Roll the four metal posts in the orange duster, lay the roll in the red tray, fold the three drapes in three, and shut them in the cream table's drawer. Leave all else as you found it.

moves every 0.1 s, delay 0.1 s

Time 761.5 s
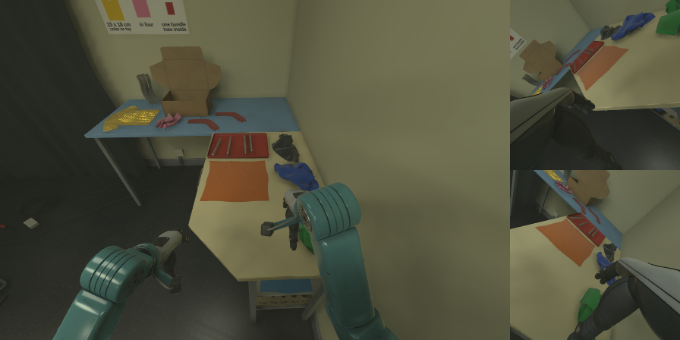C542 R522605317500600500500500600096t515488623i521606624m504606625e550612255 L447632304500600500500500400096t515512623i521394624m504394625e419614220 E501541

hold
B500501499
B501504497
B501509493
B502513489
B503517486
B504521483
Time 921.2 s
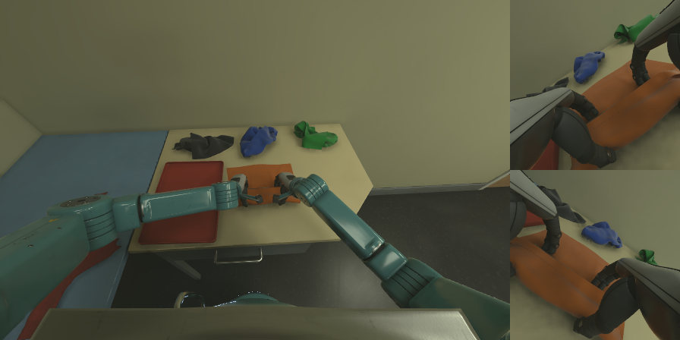C552 R522653343481598501492497600064t515507624i521586626m504586625e578606260 L490653340519598504509503400064t515493625i521414626m504414625e419587284 E500552

hold
Rm500500499
Rm500501500
Rt500505500i500495500m500494500 L500500499t500495500i500505500m500506500
R500500499t500511500i500490500m500489501 Lt500489500i500511500m500511500
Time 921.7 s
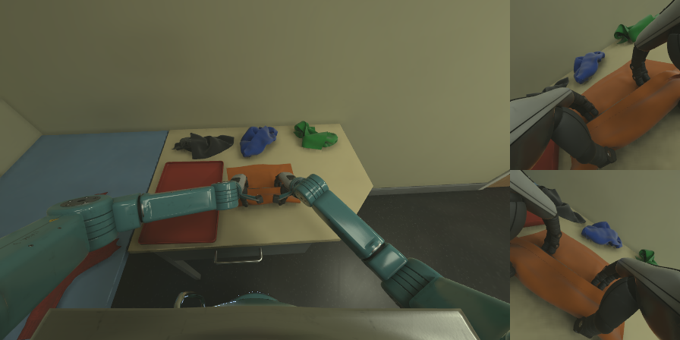C552 R522653343481598501492497600060t515509625i521584626m504584625e578606260 L490653340519598504509503400060t515491625i521416626m504416625e419587284 E500552

R500500498t500511500i500489500m500492500 L500500498t500489500i500511500m500512500
R500500497t500511500m500503500 L500500497t500489500i500512500m500498500
R500501497t500505500i500498500m500498499 L500501497t500497499i500501499m500502499
R500501497t501507499i499496499m500496499 L500502497500501501500t500493499i500504499m500504499
R500502496 L500502497
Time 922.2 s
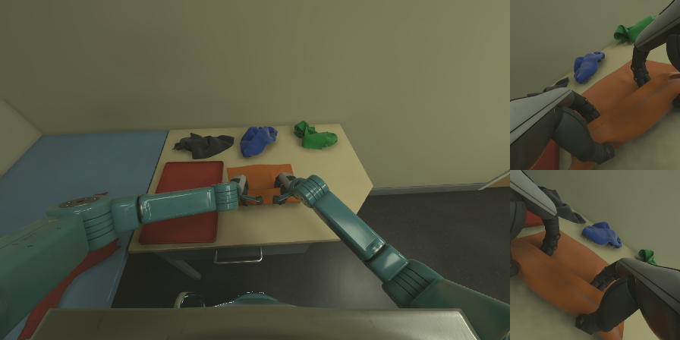C552 R522653342481598501492497600055t515511625i521580626m504582626e578607259 L490653339518598505508503400053t515488624i521421625m504419625e418587284 E500552

R500501496 L501501496
R500501496 L501501496t500493500
R500501497t500507500i500495500e504499500 L500501496
R500501497e504498500 L500502497
R500501497e502499498 L500502497
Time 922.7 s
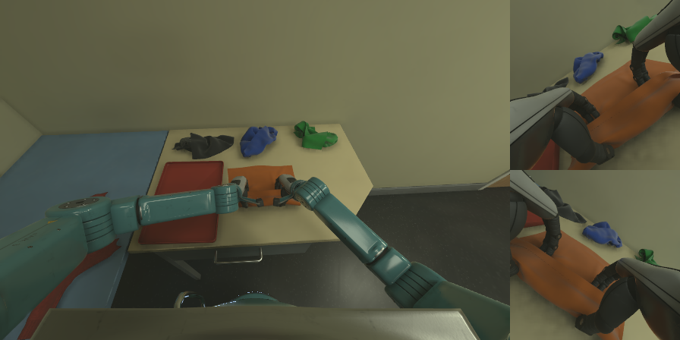C552 R522653340481598501492497600054t515511624i521579625m504581625e580607258 L491653338518598505508503400053t515488624i522421625m504419626e418587283 E500552

R500501497m500496500 L500502497499500500500
R500501497 L500502497
hold
Rm500496499
Rt500507499m500496499
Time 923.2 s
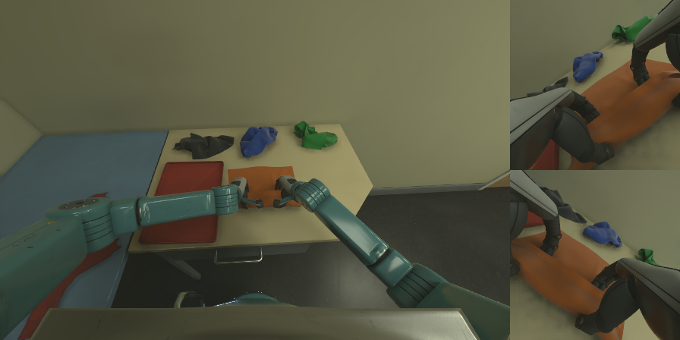C552 R523653339481598501492497600054t515511625i521579626m504581626e580607257 L491653337518598504508503400053t515488624i522422625m504419626e418587283 E500552

hold
hold
hold
hold
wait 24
L500500500
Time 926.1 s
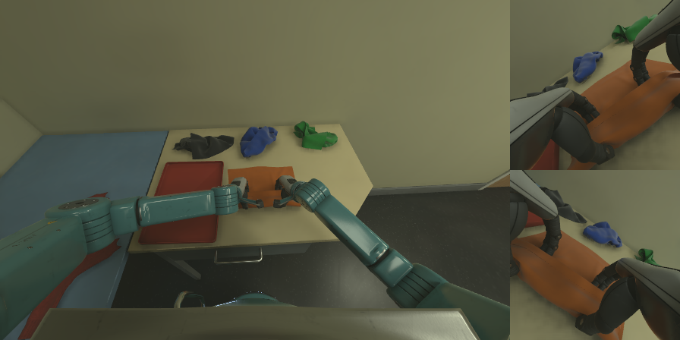C552 R523653339481598501492497600054t515511624i521579626m504581625e580607257 L491653337518598504508502400053t515488624i522422625m504419626e418587283 E500552

hold
hold
Lt500493499
L500500500
hold
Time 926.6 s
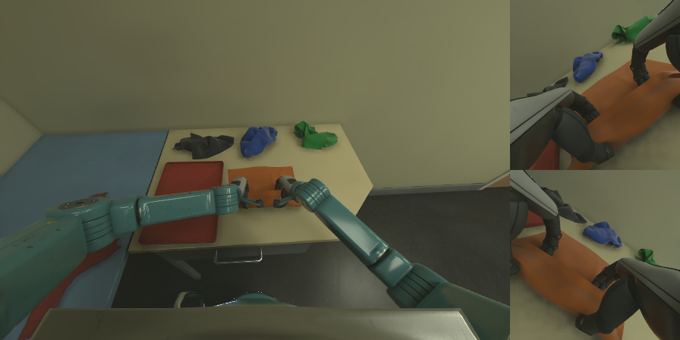C552 R523653339481598501492497600053t515511624i521579626m504581625e580607257 L491652337518598504508502400050t515486624i521422625m504419626e418587283 E500552

Li499505500m500505499
hold
Rm500496499
Rt500506500i500497500m500497500 L500502500t500495500i500502500m500503500
R500502500500500499500t500500501i500503500m500502500 L500504499t500501500i500496500m500497500
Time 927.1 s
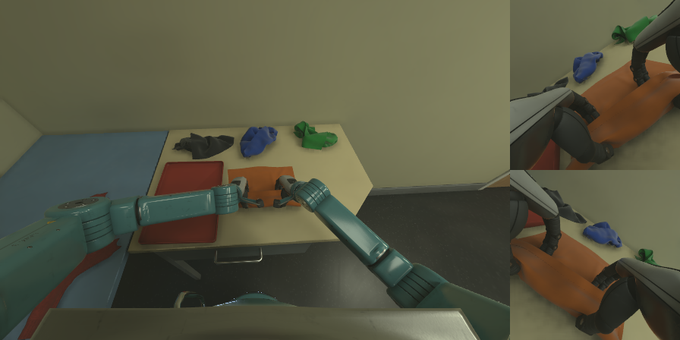C552 R522653339481598501492497600053t515511624i521579626m504581625e580607257 L491652337518598504508502400050t515487624i521423626m504420625e418587283 E500552

Rt500495500i500508500m500507500 L499504499500500501500t500507500i500490500m500493500
R500502500500500499500t500494500i500509500m500507500 Lt500508501i500490500m500492500
R500501500500499499500t500494500i500507500m500506500 L500501500500500501500t500508500i500492499m500493499
R500500500500499499500t500497500 L501500500500499501500t500503500i500497500m500497500
R500500500500500499500i500501500m500501500 L500500501500499501500
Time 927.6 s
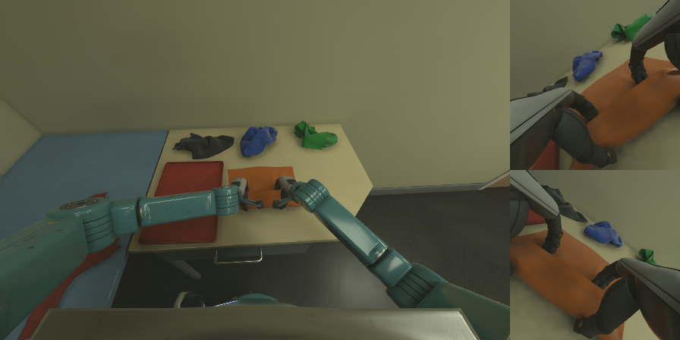C552 R523654339483599501491497600068t515505624i521588626m504589625e580607257 L490653336516599504508502400069t515495624i521411625m504411625e418588283 E500552

L500501501500500501500
R500500501500500499500
hold
R500501500 L500501500
hold
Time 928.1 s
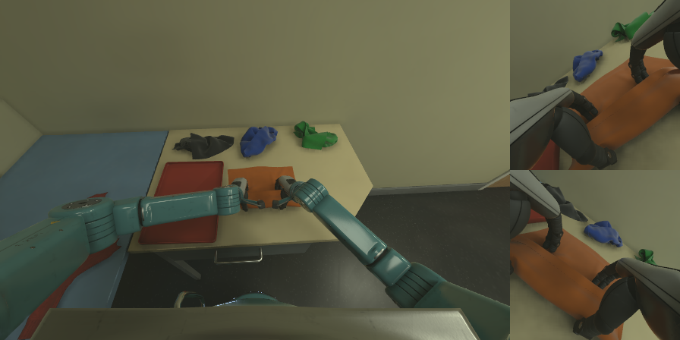C552 R523654339485599501491497600068t515505624i521589626m504589625e580607258 L490654337515599504508503400068t515495624i521411626m504411625e419588283 E500552

R500501500 L500502500
R500502500
L500502499
hold
Lm501500500
R500502500
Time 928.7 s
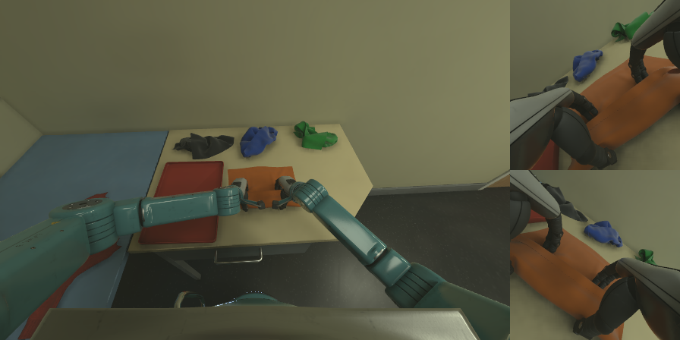C552 R523654339485599502491497600068t515505624i521589626m505588625e579607258 L490654337515599504508503400068t515495624i521411626m505411625e419588283 E500552

Rm501500500 Lm501501500
hold
Rt500501500m500499500 Lt500498500
Rt500507500i500495500m500493500 Lt500493500i500505500m500507500
Rt500512500i500489500m500488500 Lt500488500i500511500m499512500
Rt500512500m500488500 Lt500488500m499512500
Rt500511500i500489500 Lt500489500i500511500m500504500
Rt500508499i500496499m500497499 L500502500t501491499i500504499
Rt501521497i500488498m500493498 Lt501479497i500512498m500507498
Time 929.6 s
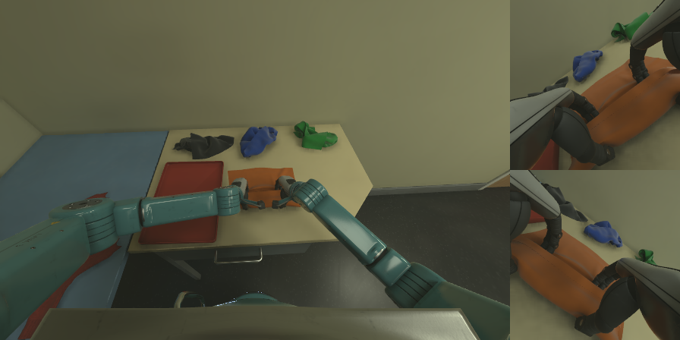C552 R523654339485599502491497600055t515510625i521580626m504581626e579607258 L490654337515599504508503400055t515489625i521420626m504418626e419588283 E500552

Rt502534493i499480496m500489497 Lt502467493i499520496m500512498
Rt503535493i499479496m500487498 Lt503465492i499522496m500513497
hold
Rt502529494i500481497m500488498 Lm500514497
Rt502530493i500480496m500487497 Lt503472494i500518497m500512498
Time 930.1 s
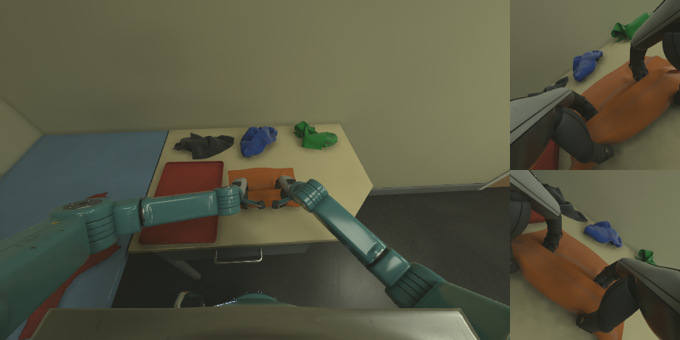C552 R523653340484599502491496600049t515515624i521579625m504581625e580607258 L491653337516599505508504400048t515483624i521422625m504419625e419588284 E500552

Rt502526495i500482497m500487498 Lt502479496i500515498
Rt501521496i500486498m500489498 Lt502484497i500512498m500509499
Rt501515498i500489499m500491499 Lt501489498i500508499m500508499
Rt500510499i500493500m500493499 Lt501492500i500506500m500506500
Rt500507499i500494500
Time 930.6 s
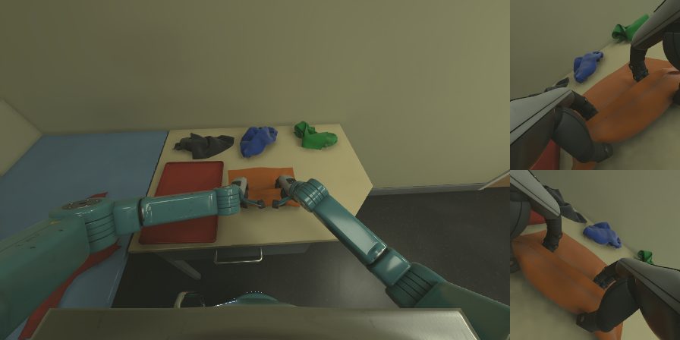C552 R523653340484599503491496600050t515514625i521579625m504581626e580607258 L491653337516599505508504400051t515486624i521421625m504419625e419588283 E500552

hold
Lt501490499
hold
Rt500506500 Lt500493499i500504499m500504499
Rt500505500i500497499m500497500 Li500503499m500504499
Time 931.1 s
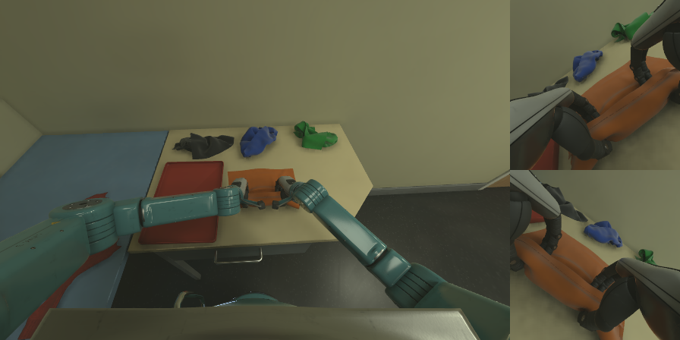C552 R523654339484599502491497600041t515519624i521574625m504575625e579607258 L490654337515599504508503400040t516479624i521426625m504424625e419588283 E500552

Lt500496500m500503500
Rt500505499i500497499m500497500 Li500503500m500503500
Rt500505499i500497500 Lt500495499i500503500
Rt500506499i500496500m500497500 Lt500494499i500504500m500504500
Rt500506499 Lt500493499i500505500m500504500
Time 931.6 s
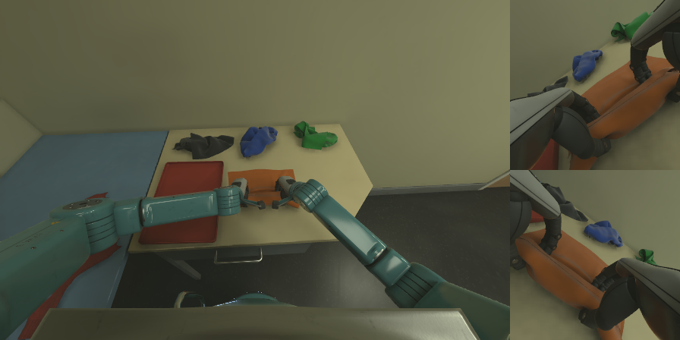C552 R523654339485599502491497600035t515522624i521572625m504573625e579607258 L491654337515599504508503400034t516477624i521428625m504427625e419588283 E500552

Rt500507499i499495499m500497500 Lt500492499i500506499m500504500
Rm500497500 Lt500491499i499506499m500505500
Rt500507499i500495499m500496500 Lt500490498i499507498m500505499
Rt501507499 Lt501489498i499508499m500506499
Rt501508499i500494500m500496500 Lt501488497i500509498
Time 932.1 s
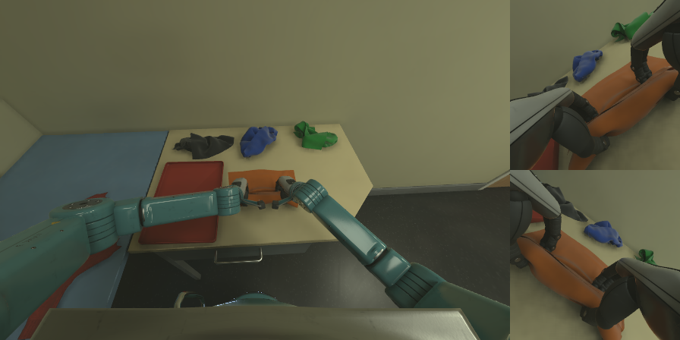C552 R523654339485599502491497600029t515526623i521569624m504570625e579607258 L491654337515599504508503400028t515473624i521431625m504429625e419588283 E500552

Rt501509498i500494499 Lm500506499
Rt500503500i500499500m500501500 Lt500495498i500503499m500501499
R500501499t500491501i500509501m500509501 Lt500508501i500491501m500491501
Rt500482501i500517501m500514501 Lt500518501i500483501m500487501
Rt500480500i500518500m500515500 Lt500521501i500482500m500485501
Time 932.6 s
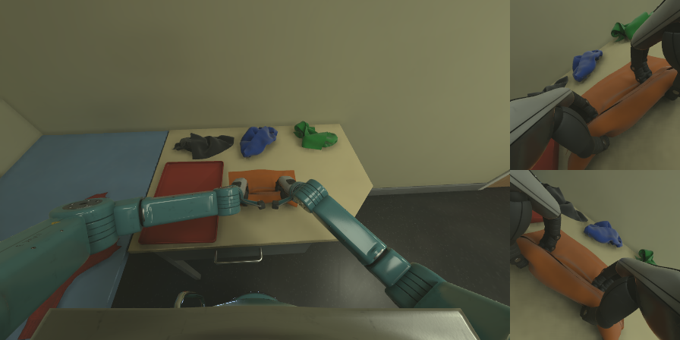C552 R523654339485599502491497600035t515523624i521573626m504573625e579607258 L491654337515599504508503400033t515476624i521428625m504428625e419588283 E500552

Rt500486500i500511499m500515500 Lt500516500m500484500
Rm500512499 Lm500486499
Rt500496500 Lt499505499i500499500m500489499
Rm500505500 L500501500m500495500
Rm500497501 Lm500503501
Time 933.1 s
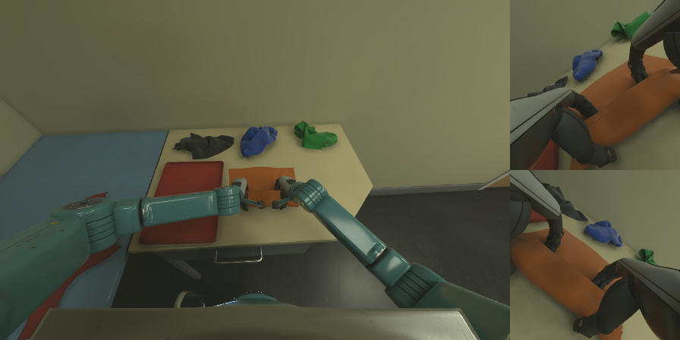C552 R523654339485599501491497600068t515506624i521587625m504592624e579607258 L490654337515599504508502400068t516494624i521413625m504407624e419588283 E500552

Rm500495501 Lm500506501
Rt499500500i500498500m500499500 L500500500t500496500i500502500m500501500
R500500500t500509500i500494500m500499500 L500500499t500498501i500501500m500504500
Rt501516500i499490500m500498500 L500499500m500504500
R500499500t501516499i499490500m500496500
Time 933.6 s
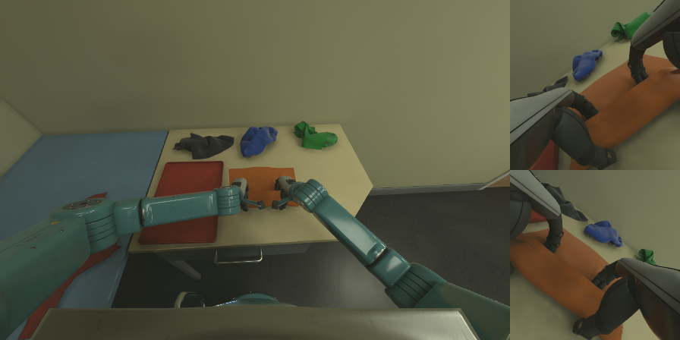C552 R523654339485599501491497600064t515508624i521584625m504590625e579607258 L490654336515599504508503400066t515493624i521413625m504411625e419588283 E500552

Rt500506500i500495500m500497500 L500498500
R500499500t499499500i500499500m500497500 Lm500501500
Rt499489500i501508500m500499500 Lm500499500
Rt499489500i500511500m500501500
Rt500492500i500508500m500501500
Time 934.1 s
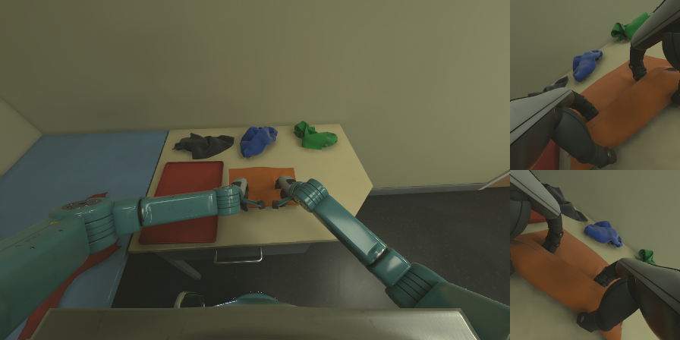C552 R523654339485599501491497600057t515512624i521583625m504586625e580607258 L491653336515599504508503400065t515494625i521414625m504413625e419588283 E500552

Ri500502500
hold
hold
R500498501 L500499501
R500497501 L500497501
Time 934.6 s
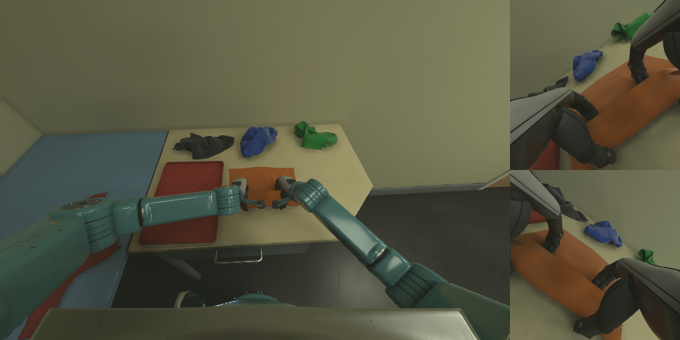C552 R523653339485599501491497600066t515506624i521587625m504587625e580607258 L490653337515599504508503400066t515494625i521414625m504413625e419588283 E500552

R501494501 L499494501500500501500
R501491500499500499500 L499491500499500501500
R500489500 L500489501499500501500
R500488501499501499500 L499487501499500501500
R501487501499501499500 L499487501499500502500
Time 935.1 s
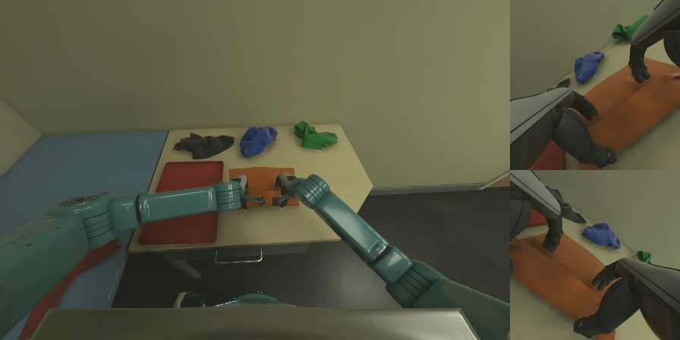C552 R523648339486599500492499600066t515506624i521587625m504587625e580606259 L490648337514599503508501400066t515494625i521414625m504413625e418586285 E500552

R501486501499500499500 L499487501
R503488504499500498500 L498488504499500502500
R504489507500500497500 L496489506499500502500e499490507
R505491510500500497500 L494491510499500503500
R507493513500501496500 L491493513499501504500
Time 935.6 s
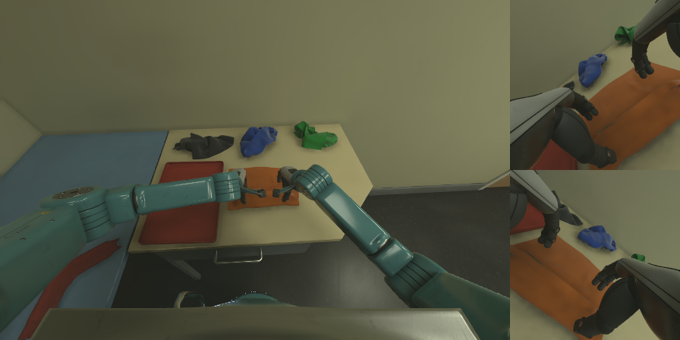C552 R525642343490600500492500600066t515506624i521587625m504587625e580605263 L488642340509600501508500400066t515494625i521414625m504413625e418582288 E500552

R509495517500501495500 L489495516499501505500
R510496518500501495500 L487496518500501505500
R510497517500501495500 L489496516500501505500
R509497515500501496500 L490497514500500504500
R506498511500500497500 L493498510500500503500
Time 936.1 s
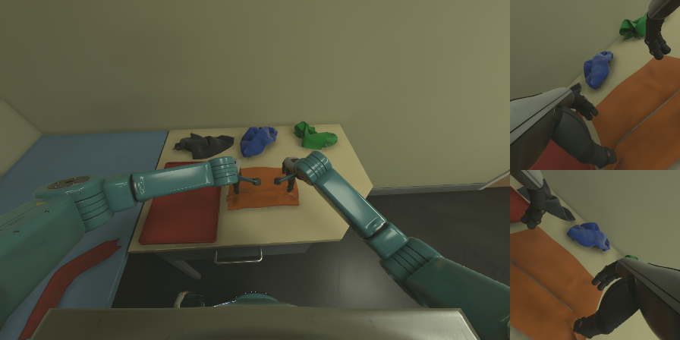C552 R530640351498600500494500600066t515506624i521587625m504587625e578601270 L482640348501600500507500400066t515494625i521414625m504413625e418578290 E500552

R504499506 L496498506
R502499503501500499500 L498499503500500501500
hold
R500500500
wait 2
R501501499501500500500 L499501499502500500500
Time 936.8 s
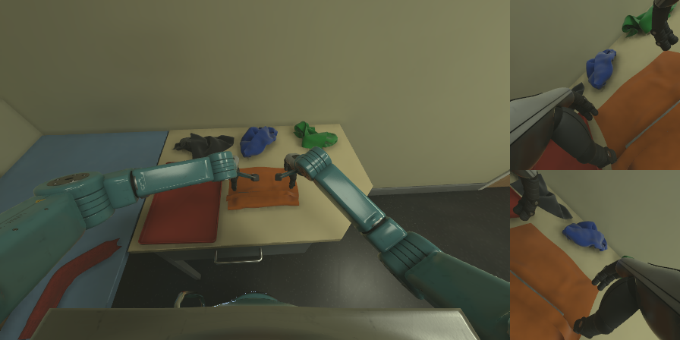C552 R531640352500600500494500600066t515506624i521587625m504587625e578601271 L480640349500600500507500400066t515494625i521414625m504413625e418577291 E500552

R503503499503500500500 L497503498504500500500
R507506498507500500500 L493506496507500500500
R509508497510500501500 L489508495509500500500
R509509496511500501500 L488509494510500500500
R509509496510500500500 L489509495510500501500e489506491
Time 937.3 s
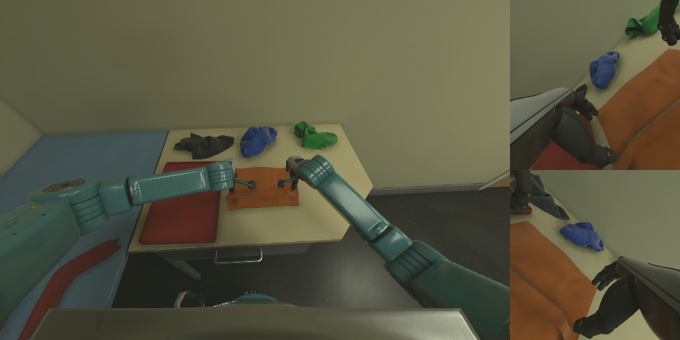C552 R534643352499599511494489599066t515506624i521587625m504587625e582603264 L477642348499599511506511401066t515494625i521414625m504413625e413581287 E500552

R507510497507500500500 L493510496508500500500
R504510498504500500500 L496510498505500500500
R502510499 L498510498
R500510500 L499509499
R500509500 L500508500
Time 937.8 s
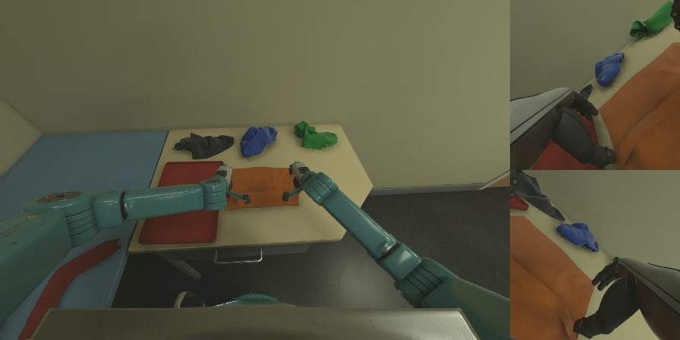C552 R537647351499598520494480598066t515506624i521587625m504587625e583605259 L474647347499598521506521402066t515494625i521414625m504413625e412583284 E500552

R500508500 L500508500
R500506500 L500507500
R500504500 L500504500
L500502500
hold
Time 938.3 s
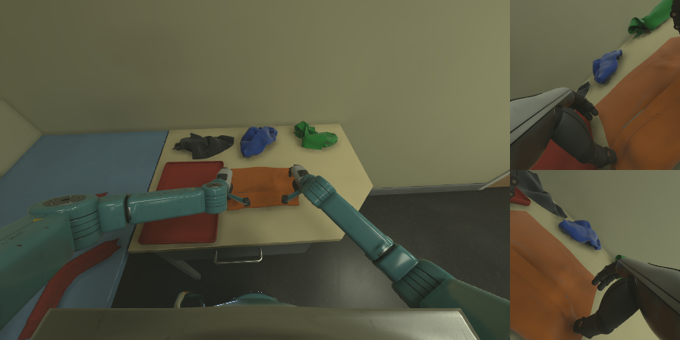C552 R537651351499598520494480598066t515506624i521587625m504587625e583605259 L474651347499598521506521402066t515494625i521414625m504413625e413585283 E500552

hold
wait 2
R500501500
R500502500 L500501500
hold
R500501500 L500502500
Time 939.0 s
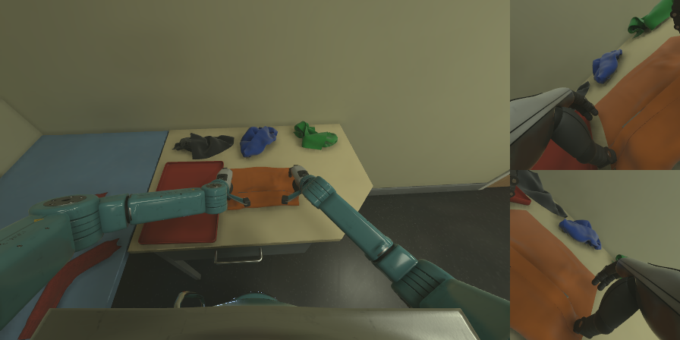C552 R537651351499598520494480598066t515506624i521587625m504587625e582606259 L474651347499598521506521402066t515494625i521414625m504413625e413585283 E500552

R500502500
L500501501
R500502500 L500501501
Rt500501500 L500501500
hold
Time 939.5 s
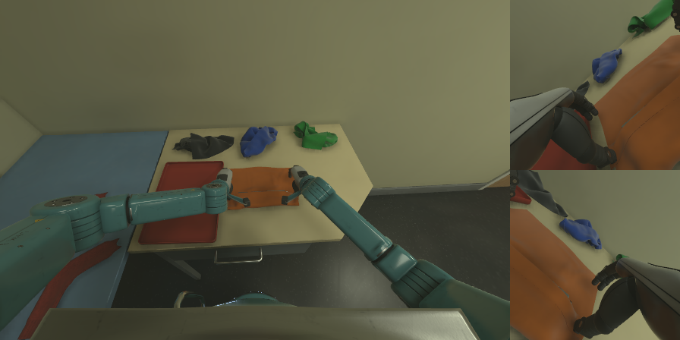C552 R537652351499598520494480598065t515507624i521587625m504587625e582606259 L474652347499598521506521402066t515494625i521414625m504413625e413585283 E500552

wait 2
L500501500
hold
R500501501 L500502501t500499500
hold
R500501502 L500502501
R500501503 L500501503
R501501505 L500501505t501499499
R501501506 L499501506
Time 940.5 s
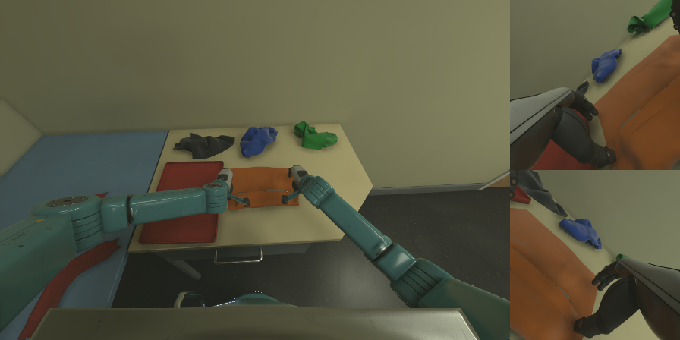C552 R537652352499598520494480598065t515507624i521587625m504587625e582605260 L474652348499598521506521402065t515493625i521414625m504413625e414585284 E500552

R500500506 L499500506
R500500506 L500500506
R500500506t501501500 L500500506
R500500506 L500500506
R500500506 L499500506t500500501
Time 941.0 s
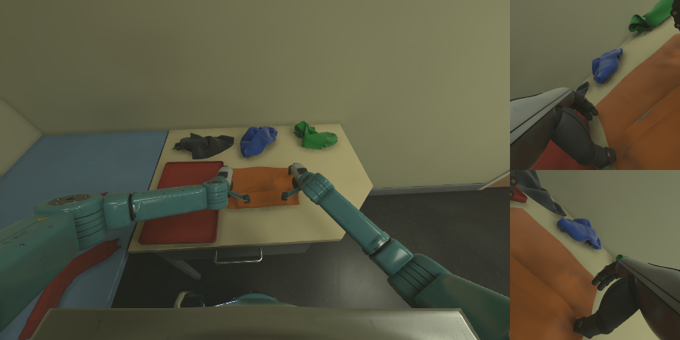C552 R537652355499598520494480598065t515507624i521587625m504587625e581605262 L474652351499598521506521402065t516493624i521414625m504413625e415585284 E500552

R501500506t500501500 L499501506
R501500506 L499501506
R501500505t499501500 L500502505
R500500505 L500501505
R500501504 L499501504
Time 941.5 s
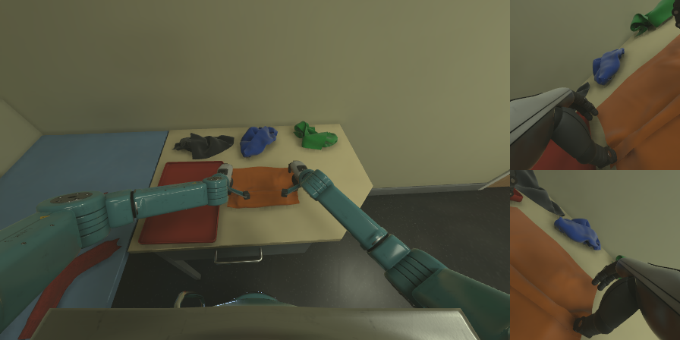C552 R537652358499598520494480598065t516507624i521587625m504587625e580604264 L474652354499598521506521402066t515494625i521414625m504413625e416584285 E500552

R500501503 L499501503t499499500
hold
R500501501
Rt499500500
hold
